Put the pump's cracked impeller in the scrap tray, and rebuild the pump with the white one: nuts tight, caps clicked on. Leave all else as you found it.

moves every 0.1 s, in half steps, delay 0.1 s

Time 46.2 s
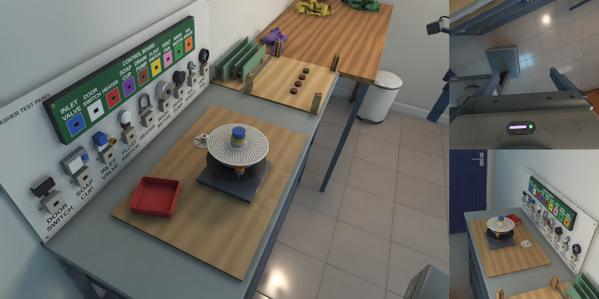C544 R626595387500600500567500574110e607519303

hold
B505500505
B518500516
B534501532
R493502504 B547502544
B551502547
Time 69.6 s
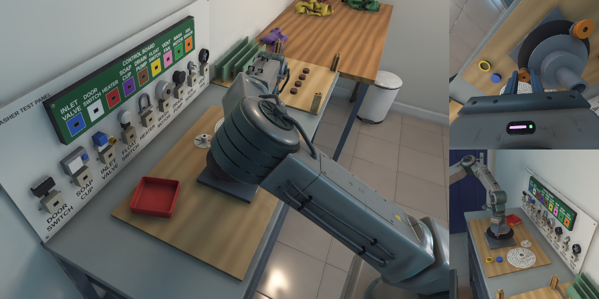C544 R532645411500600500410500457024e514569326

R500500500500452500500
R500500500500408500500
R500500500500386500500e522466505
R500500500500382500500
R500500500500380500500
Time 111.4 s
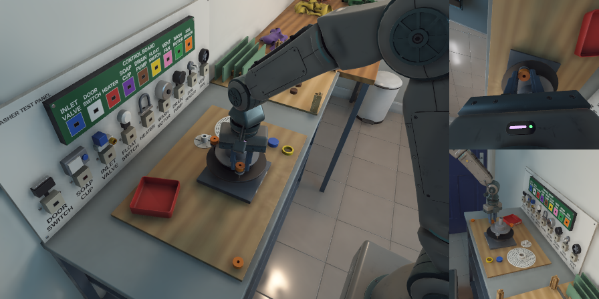C544 R518644383500600500401500511025e559529330

R500500500500500500500
hold
R500500500
R502498499500532500500
R502498499498582501500
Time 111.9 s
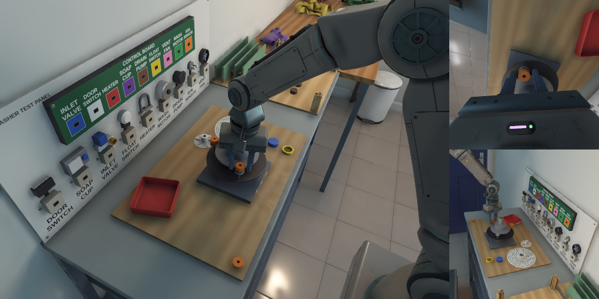C544 R518644383500600500401500513035e559529330

R499498498498614501500
R499500498500622500500
R500500500500624500500
R500500500500624500500e473506477
R500500500500624500500
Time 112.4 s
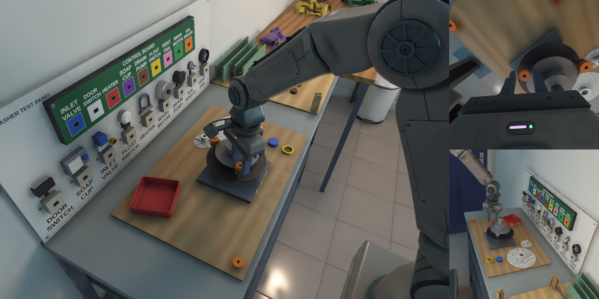C544 R518644383500600500461500592035e555529326

R500500500500622500500
R500500500498622501500
R500500500498624501500e468510476
R500500500500624500500
R500500500500622500500
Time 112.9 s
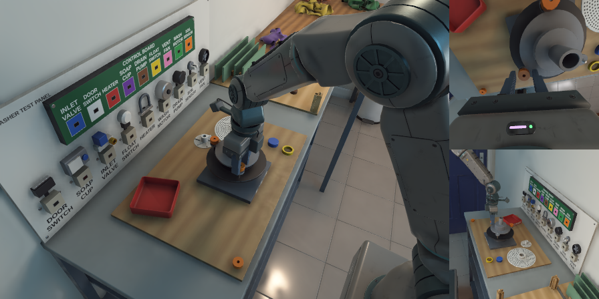C544 R518644383500600500566500575035e548531320

R500500500500622500500
R500500500498624501500
R499502498498624501500e461520473
R500502500500624500500
R500500500500622500500
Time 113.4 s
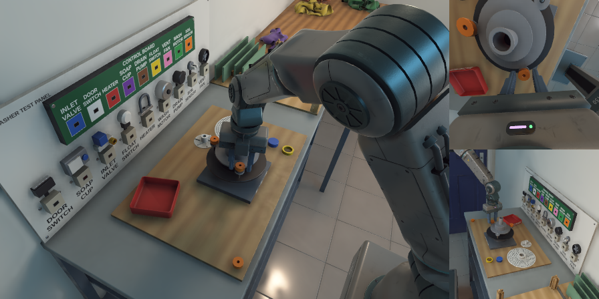C544 R518644383500600500596500473035e539535314

R501500502500622500500
R503500501498624501500e456532473
R500500500498622501500
R499500498500592500500
R500500500500544500465
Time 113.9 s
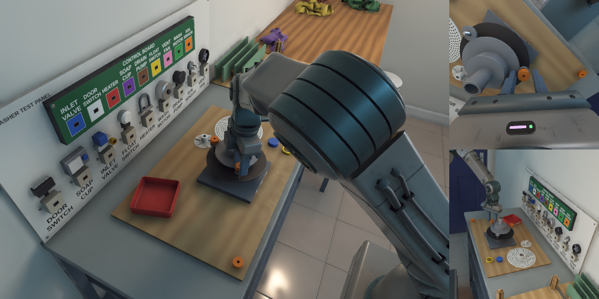C544 R517644383500600500520500402035e528543307

hold
hold
hold
hold
R501500497500468500500
R502500499500420500500
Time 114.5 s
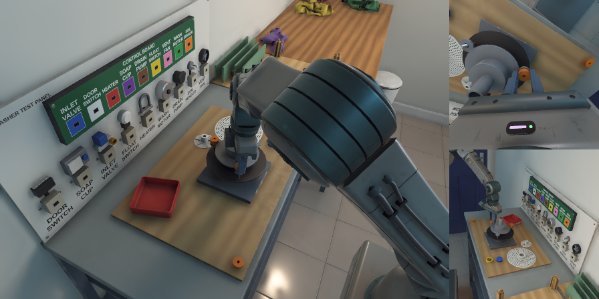C544 R518644383500600500509500400025e526544306

R502500499500386500500
R502500499502376499500e539472523
R502500499502374499500
R501500497500374500500
R501500497500374500500
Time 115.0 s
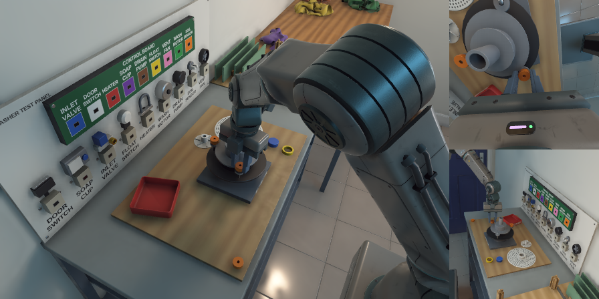C544 R518644383500600500585500447025e535538311

R501500497500374500500
R502500499500374500500
R502500499500374500500e531486523
R502500499500376500500
R502500499500376500500
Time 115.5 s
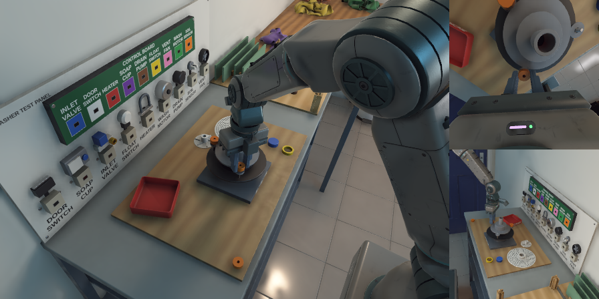C544 R517644383500600500584500554024e545532318

R502500499500374500500
R502500499502374499500
R502498499502376499500
R502498499502376499500
R502496499500374500500e521494515
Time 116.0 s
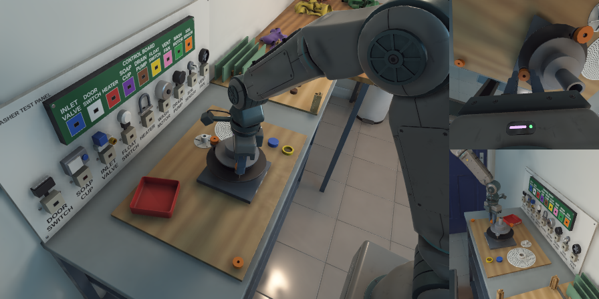C544 R517644383500600500488500599024e553530324

R502496499500374500500
R502496499503374501500
R502494499501376502500
R502494499500406500500
R502494499501454502500
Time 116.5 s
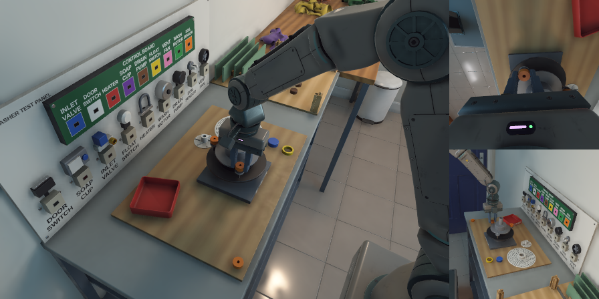C544 R518644383500600500405500531024e558529329

R500498500
hold
hold
R500488500499512498500
R500472500500530500500
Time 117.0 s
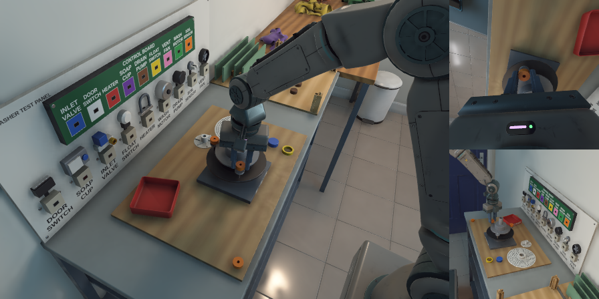C544 R518643383499600500401499512024e560528330

R505454508500542500500
R517440522500544500500
R530438542500544500500
R543442558500546500500
R548466567500546500500
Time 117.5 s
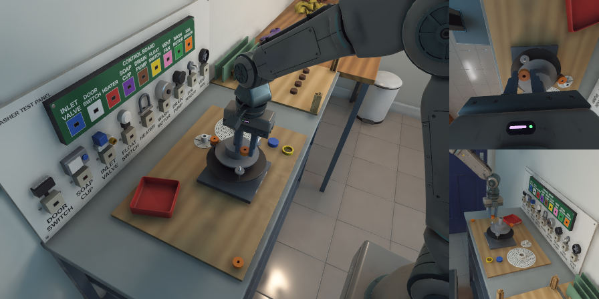C544 R521631388500600500410500544024e564526326

R548498567500544500500
R550530570499544498500
R554548575500544500500e476530551
R557556580500544500500
R557556580500544500500
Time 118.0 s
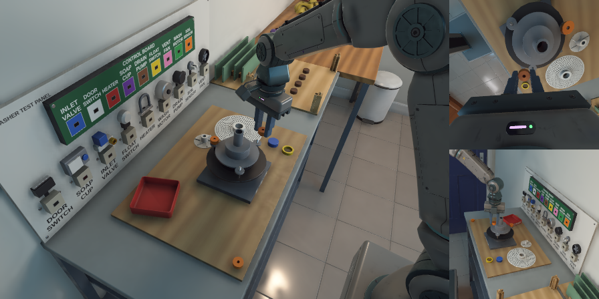C544 R534632406500600500436500577024e562530335

R557558580500546500500
R557558580503546501500
R557558580503544501500
R557556580500544500500
R560556581500544500500
